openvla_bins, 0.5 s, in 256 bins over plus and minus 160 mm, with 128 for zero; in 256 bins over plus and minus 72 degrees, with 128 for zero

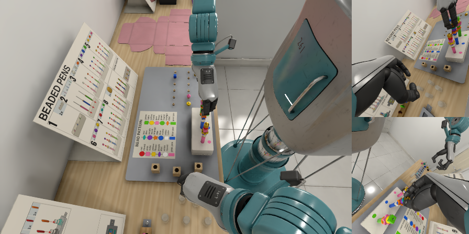R 91 -31 599, 1 53 85, 6 85 -53, 6, tips 15 35 124, 24 55 126, 6 57 125. L 53 175 420, 1 54 84, 85 44 -30, 13, tips 17 -27 106, 17 -66 107, 6 -44 74. Base. Camera 660, -1 -55 -84

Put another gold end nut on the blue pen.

128 128 128 128 172 195 0 128 128 128 128 128 128 128 128 128 128 128 128 128 128 128 35 128 128 128 128 128 128 128 128 128 128 128 128
